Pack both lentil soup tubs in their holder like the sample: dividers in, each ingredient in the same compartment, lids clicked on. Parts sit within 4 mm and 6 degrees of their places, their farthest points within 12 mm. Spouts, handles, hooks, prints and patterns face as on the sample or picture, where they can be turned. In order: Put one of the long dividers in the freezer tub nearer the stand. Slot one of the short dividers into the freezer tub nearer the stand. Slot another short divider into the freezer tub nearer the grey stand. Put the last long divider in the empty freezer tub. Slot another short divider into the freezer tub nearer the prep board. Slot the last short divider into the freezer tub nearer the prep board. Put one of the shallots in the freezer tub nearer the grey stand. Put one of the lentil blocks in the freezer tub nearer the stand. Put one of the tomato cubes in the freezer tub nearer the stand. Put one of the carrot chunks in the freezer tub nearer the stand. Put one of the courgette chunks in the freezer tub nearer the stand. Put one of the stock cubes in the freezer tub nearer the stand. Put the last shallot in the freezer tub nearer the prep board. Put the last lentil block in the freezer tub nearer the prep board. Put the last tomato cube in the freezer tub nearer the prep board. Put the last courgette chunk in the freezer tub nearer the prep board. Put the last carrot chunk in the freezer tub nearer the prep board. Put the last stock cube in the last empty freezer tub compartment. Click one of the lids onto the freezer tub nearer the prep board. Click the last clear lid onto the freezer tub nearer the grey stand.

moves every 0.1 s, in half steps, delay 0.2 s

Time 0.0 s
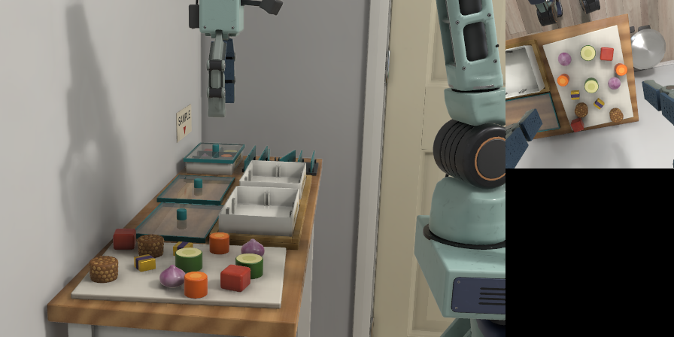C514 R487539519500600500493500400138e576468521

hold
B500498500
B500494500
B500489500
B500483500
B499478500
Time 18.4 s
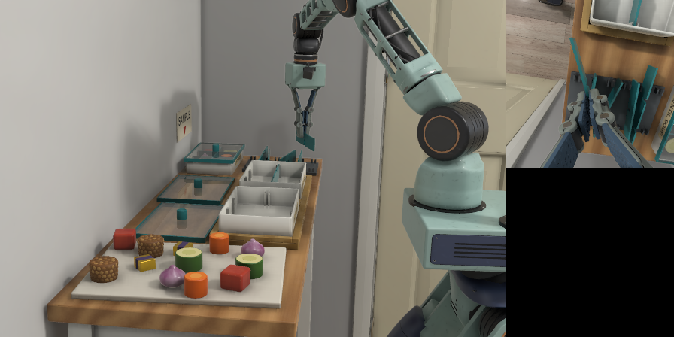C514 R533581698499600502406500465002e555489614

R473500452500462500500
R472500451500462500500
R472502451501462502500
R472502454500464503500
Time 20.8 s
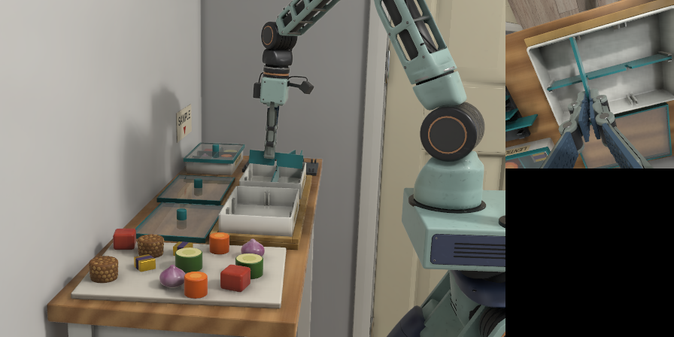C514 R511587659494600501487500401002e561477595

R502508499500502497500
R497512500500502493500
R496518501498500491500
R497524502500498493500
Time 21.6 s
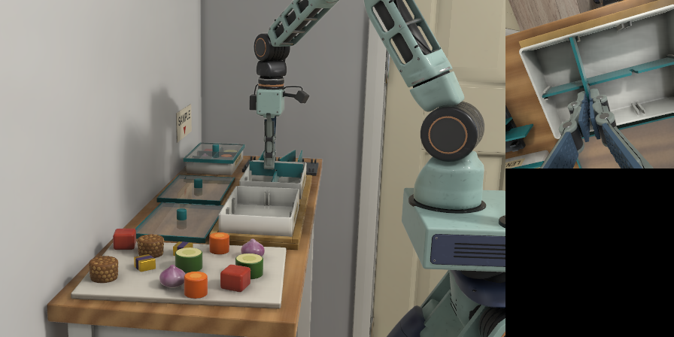C514 R511594659500600500487500401002e556480597

R500516500
hold
R500502500500500500500
hold
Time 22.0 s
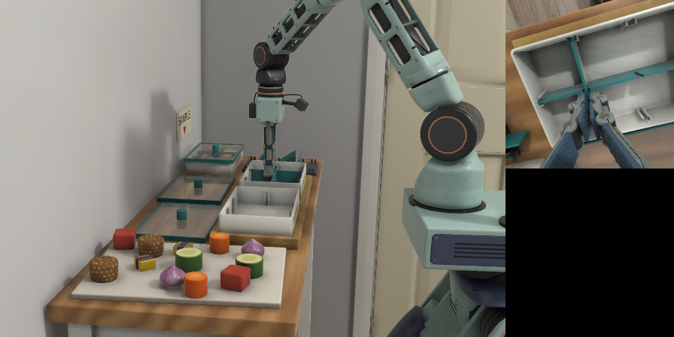C514 R511598659500600500487500401002e554482598

R500502500500500500510
R500502500500500500507
hold
hold
R500498500
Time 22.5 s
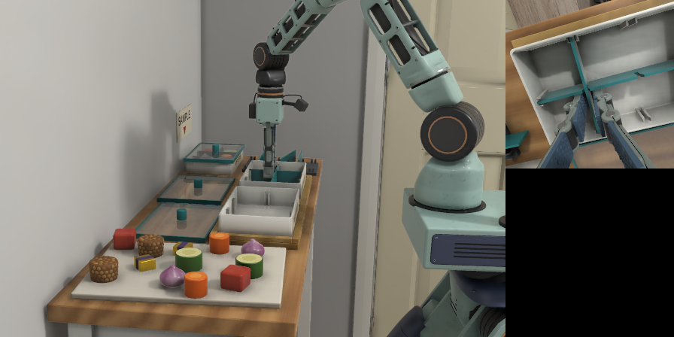C514 R511598659500600500487500401013e554482598

R500490500
R500480500
R500462500
R500450503500498500500
R505452519500486500500
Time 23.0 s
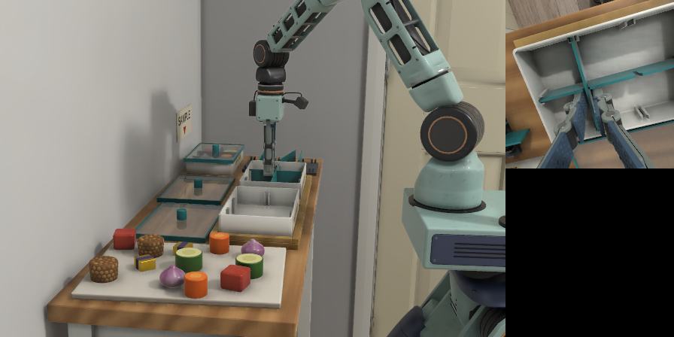C514 R511596659500600500487500401013e555481597

R509464538500472500500
R512482549498466501500
R512498549498464501500
R512504551500462500500
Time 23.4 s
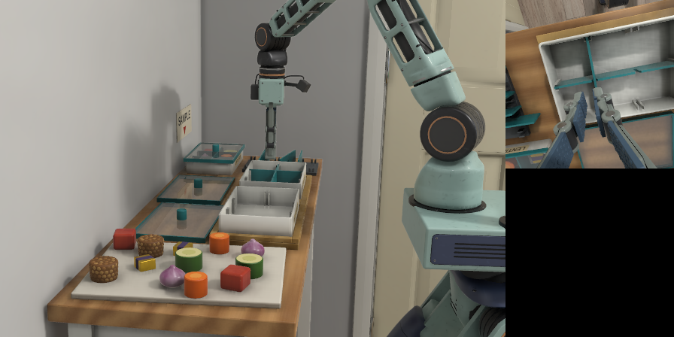C514 R512586663500600501498501400013e558480598

R512504551502462499500
R512504549500462500500
R512502549500462500500
R513502550501462502500
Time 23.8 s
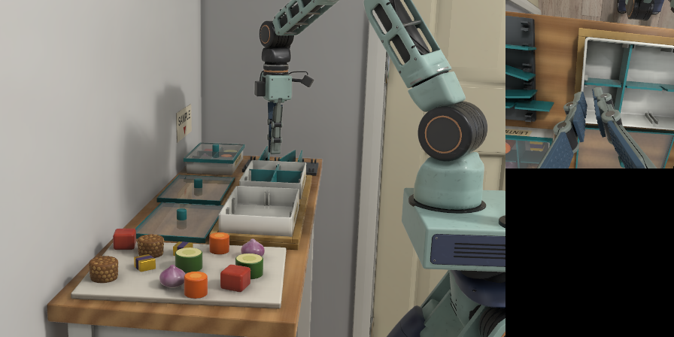C514 R514586674500600500526500403013e558483605

R513504550501462502500
R513502550500464500500
R511502550500464500500
R512504551501462502500
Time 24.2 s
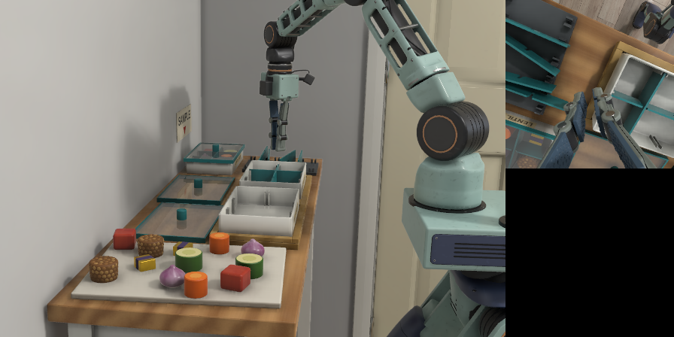C514 R518587687500600500556500417013e558488616

R513504550501462502500
R513502550501462502500
R512502549500462500500
R513506550502464499500
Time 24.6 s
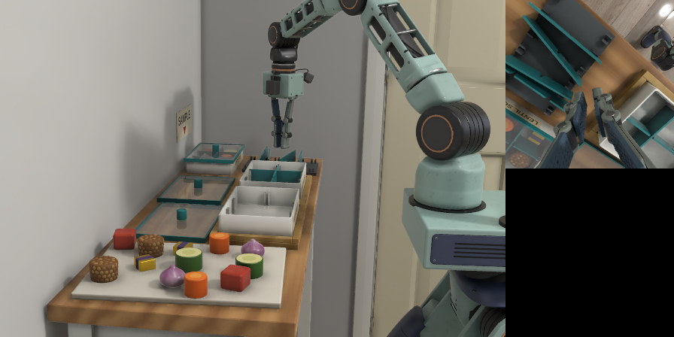C514 R520587696500600500575500434013e559492622

R510510545501466502500
R508514534501474502500
R506518521500486500500
R502512509502494499500
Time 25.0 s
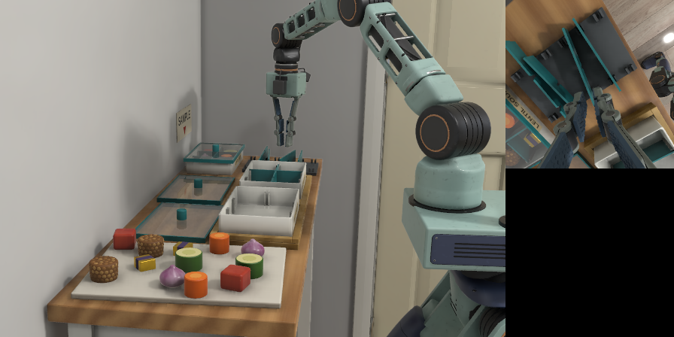C514 R523588707500600500590500457013e561499630

hold
R499498498501500502500
hold
R500504500
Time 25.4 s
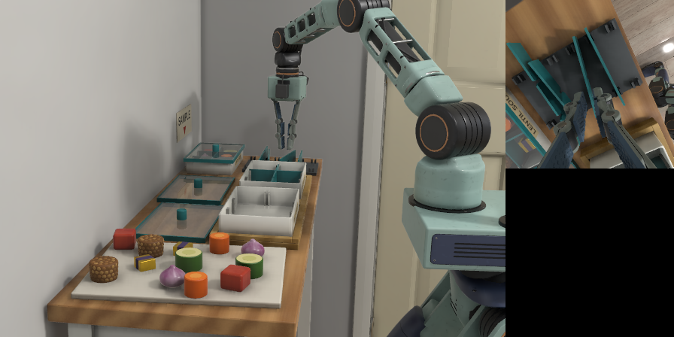C514 R524591710501600500593499464013e561501633

R501516504
R500528507
R500532507
R501530502
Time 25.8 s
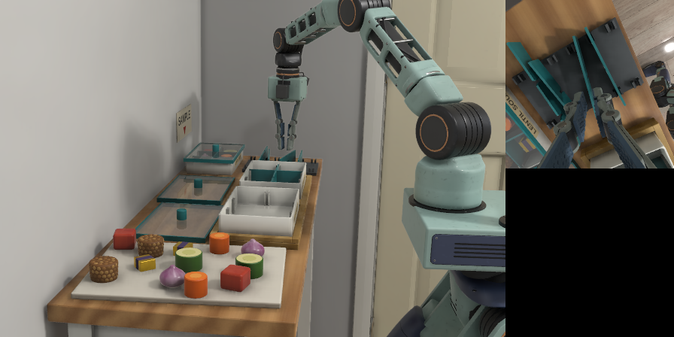C514 R524592710500600500593500463013e561501633

R502524499
R500518500
hold
hold
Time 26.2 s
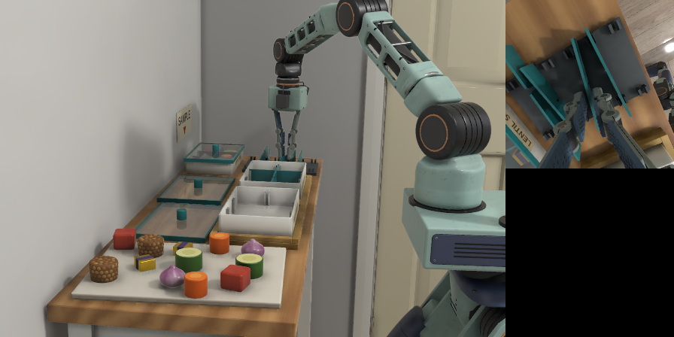C514 R524599711500600500593500463013e560503635

R500500500500500500487
hold
hold
hold
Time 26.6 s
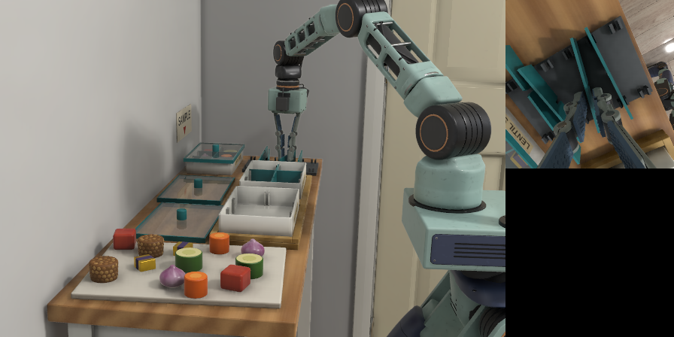C514 R524600711500600500593500463013e560504635

hold
hold
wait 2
R500490500
R500476500
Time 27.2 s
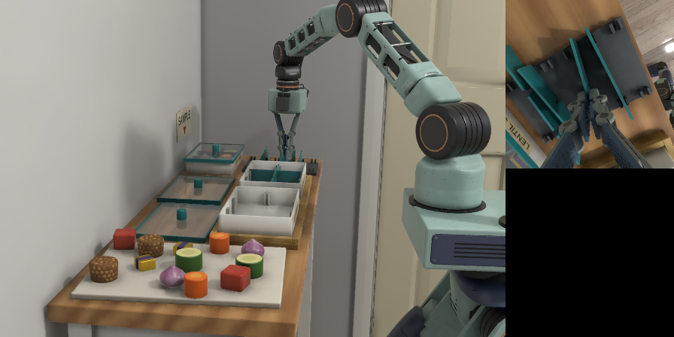C514 R524600711500600500593500463002e560504635

R500456500
R498438497500502500500
R495428481500512500500
R491428462499522498500e497462460
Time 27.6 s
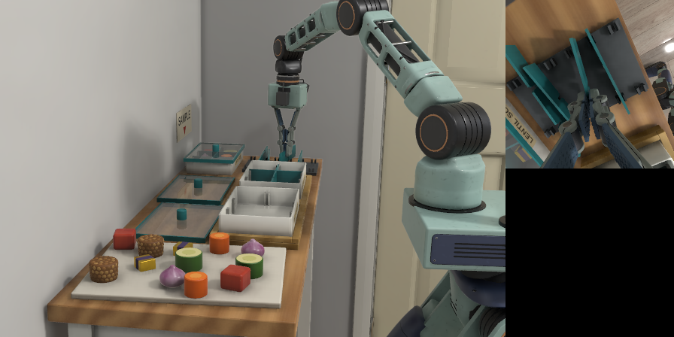C514 R524595711500600500593500463002e561502634

R489454443497530500500e493458452
R486484433497536500500e497460450
R486500430497538500500e499464450
R486502430497538500500e499466450
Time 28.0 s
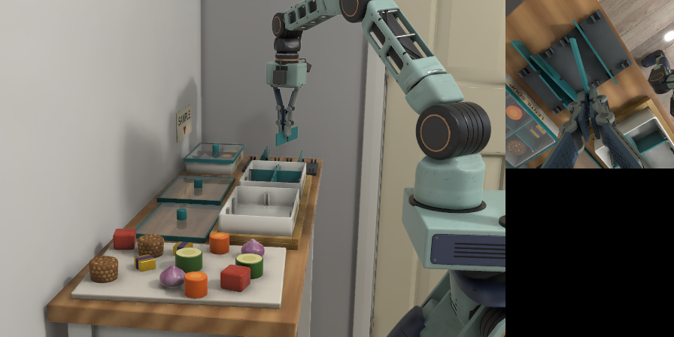C514 R522581703499600500586500450002e561494626

R486502430498538501500
R485502431498538501500
R486502430497538500500
R486502430497538500500
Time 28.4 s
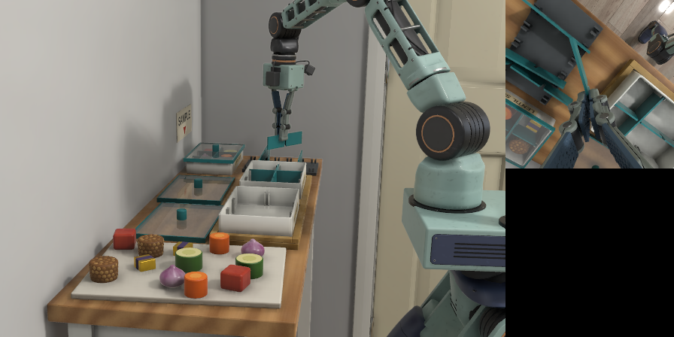C514 R519581688498600499568501427002e561486615

R485502431498538501500
R485502431498538501500
R486502430498538501500
R486502430498538501500
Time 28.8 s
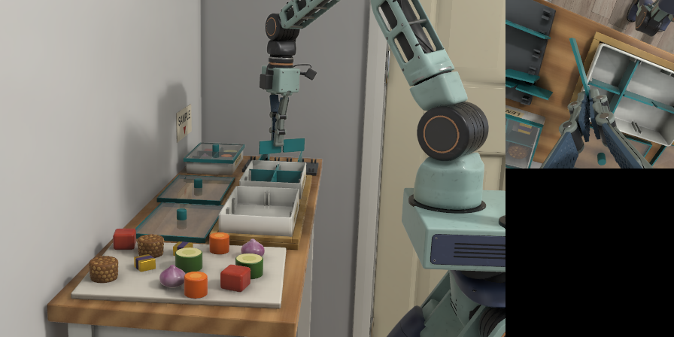C514 R516582672497600499544500410002e562480604

R486500430498538501500
R485502431498538501500
R486502433498538501500
R486504435498536501500
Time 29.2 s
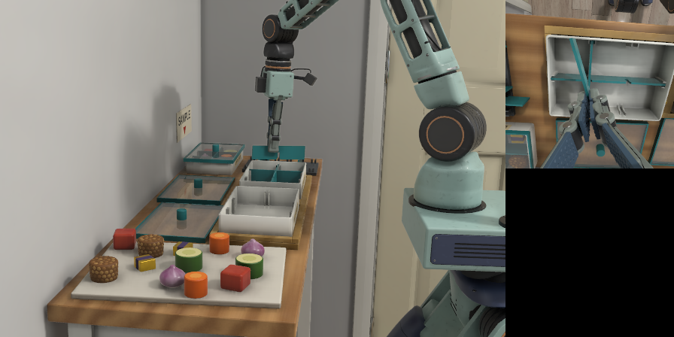C514 R512582655495600500513500401002e566474592

R489510450500528500500
R494514469500518500500
R497508487
hold
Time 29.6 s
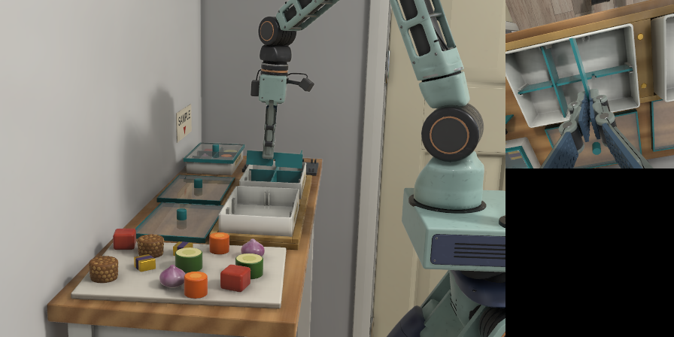C514 R509584642495600501489501401002e569473587

R500500500
hold
hold
R498504501
R498510501
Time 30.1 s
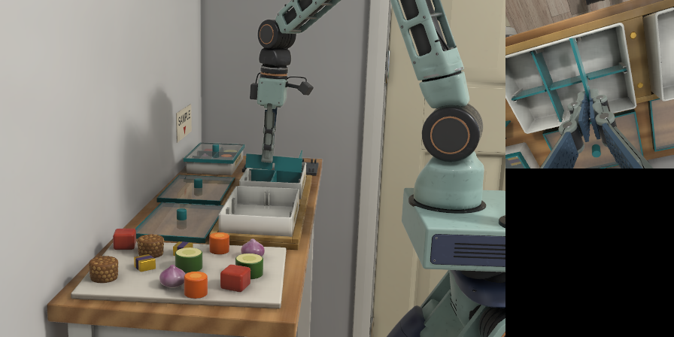C514 R509584641494600501487500401002e569473587

R498512501500502500500
R500510500
R502508499
R504506499
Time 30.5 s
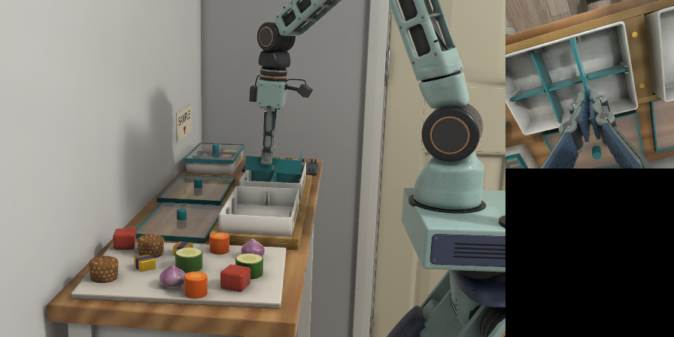C514 R509586642494600501487500401002e568473587

R504508499499500496500
R500512500498500494500
R496520501500500493500
R496524501500500493500
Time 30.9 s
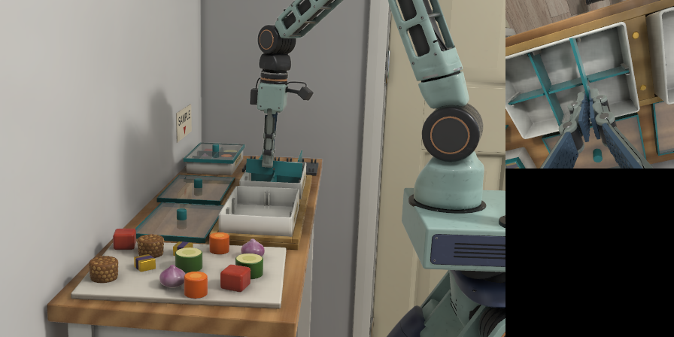C514 R509588642495600501486500401002e567473588

R497526500
R498528501
R500528500
R500526500
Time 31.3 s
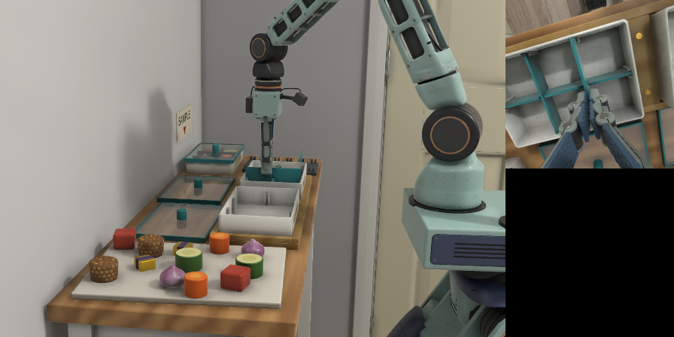C514 R509593642500600500486500401002e562476590

R500516500
hold
hold
R500502500499500498510
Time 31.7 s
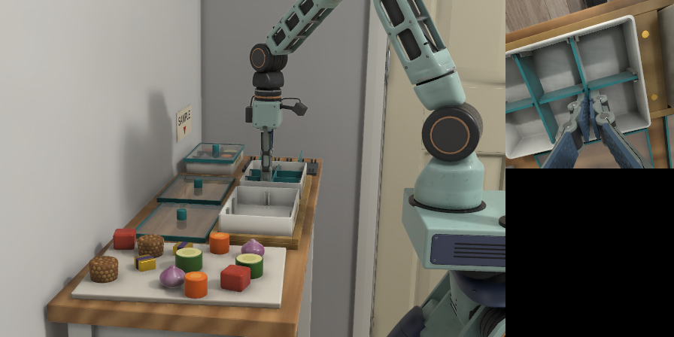C514 R509598642500600500486500401002e560477591

R500502500499500498507
hold
hold
R500494500
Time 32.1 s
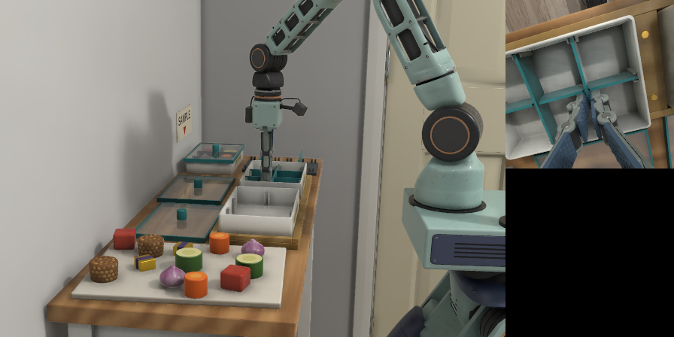C514 R509598642500600500486500401013e559477591

R500486500
R500472500
R500454500
R497448510500506500500
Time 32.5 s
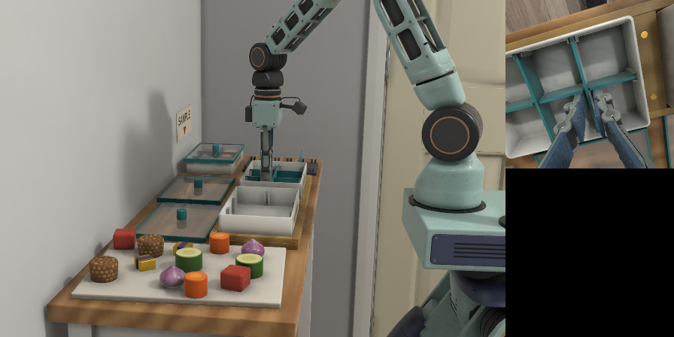C514 R509597642500600500486500401013e560477591

R498456527500520500500
R498474540500532500500
R497490545500536500500
R496500544500536500500
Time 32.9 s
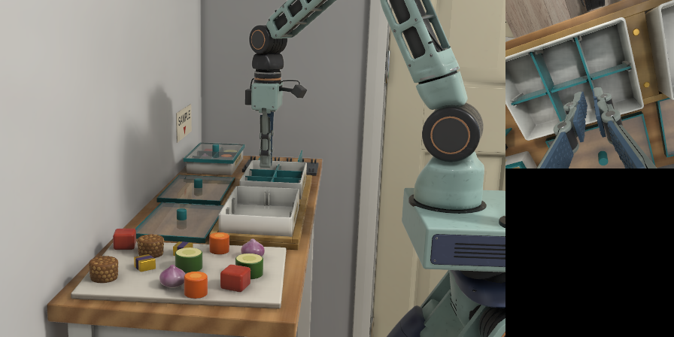C514 R508587644500600500480500402013e563475589

R495504546500538500500
R498504547500538500500
R497502545502536499500
R497502545502536499500
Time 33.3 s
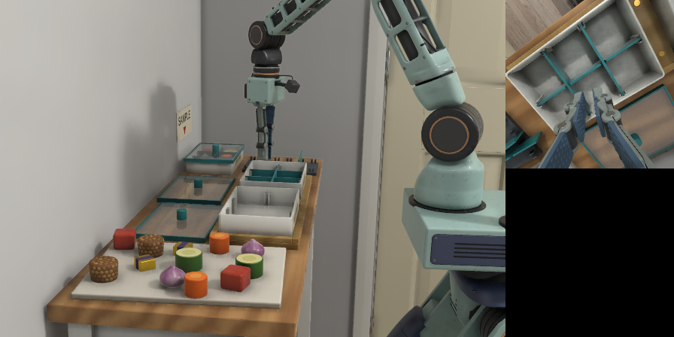C514 R508586654500600500453500412013e559478593

R497504545500536500500
R497504545501536502500
R496502544501536502500
R497502545500536500500
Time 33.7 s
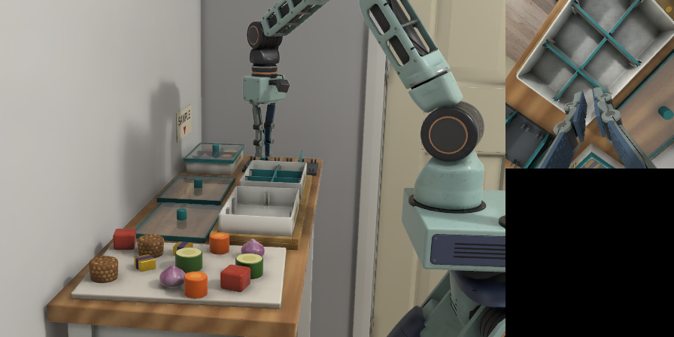C514 R507586664501600500430500428013e553483598

R497502545500536500500
R497502545502538499500
R497502545503536500500e476528521
R497504545501536502500e477530523
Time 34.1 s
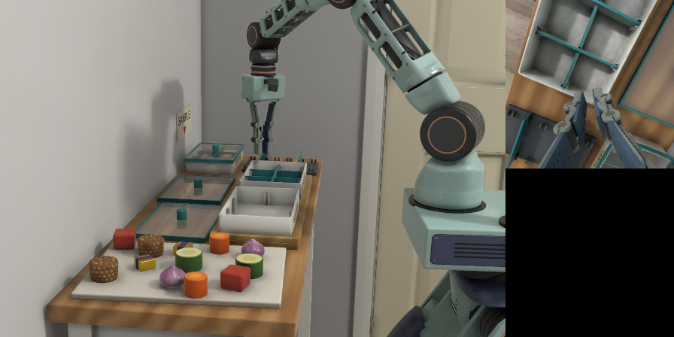C514 R506587674500600499413500450013e549488603

R495502546500536500500
R497502545500536500500
R497504545500536500500
R497504545500536500500
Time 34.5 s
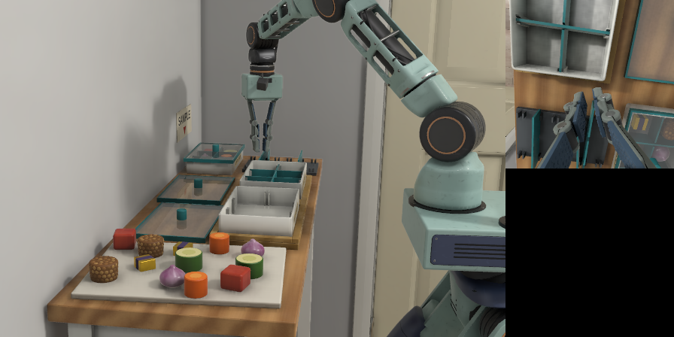C514 R506587684500600500403500477013e544494609

R496506544501536502500
R497510535501530502500
R498516524500518500500
R500516513502510499500
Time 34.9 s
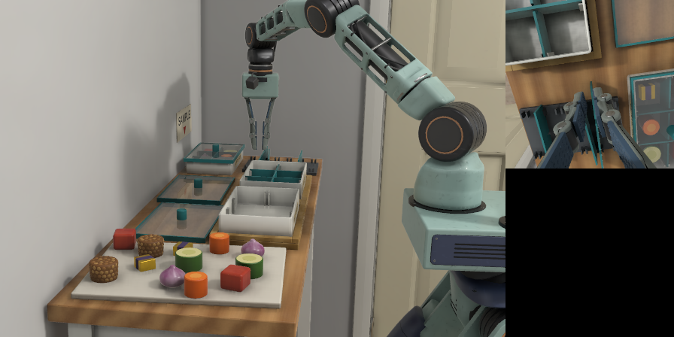C514 R505588694500600499400500504013e541502616

R501510504
hold
hold
hold
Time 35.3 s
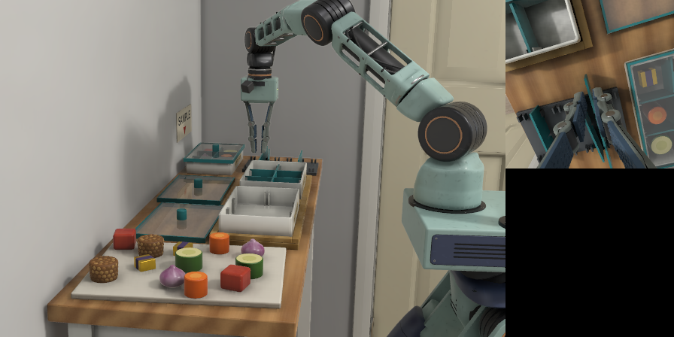C514 R505591697501600500401501514013e540505619

R498514504
R499530508
R500536507
R501530502
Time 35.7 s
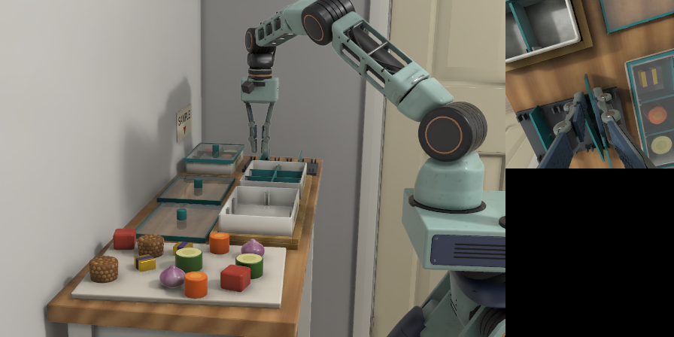C514 R505592698500600500401500514013e540506619

R500522500
R500518500500500500496
hold
R503504500
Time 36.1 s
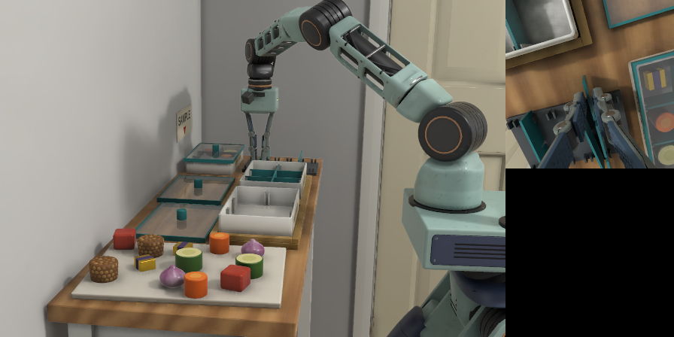C514 R505598699500600500401500514013e539508620

R503500500
R502500499500500500492
hold
R500500500
